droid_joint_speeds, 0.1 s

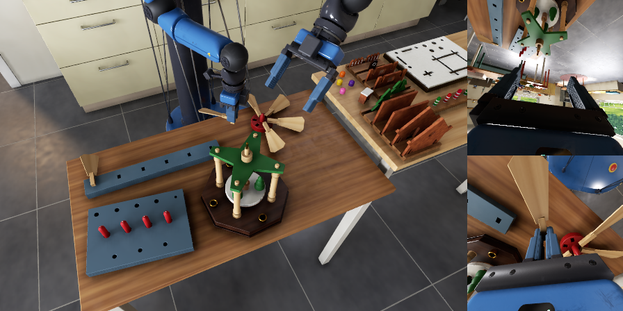R joints 3 -11 104 -2 -94 -24, 359 -237 798, -2 -3 -100, -35 94 -2, 11. L joints -35 57 39 38 -74 -63, 592 -310 1075, -6 -69 -72, 100 -9 0, 94. Torso joints 743. Base. Camera 836 -761 1512, -41 45 -79, 75 66 -1

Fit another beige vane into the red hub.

[-0.61, 0.21, -0.29, 0.01, 0.05, 0.25, 1.00, 0.00, 0.00, 0.01, 0.00, 0.00, 0.00, 0.00, 0.000, 0.000, 0.000, 0.00]
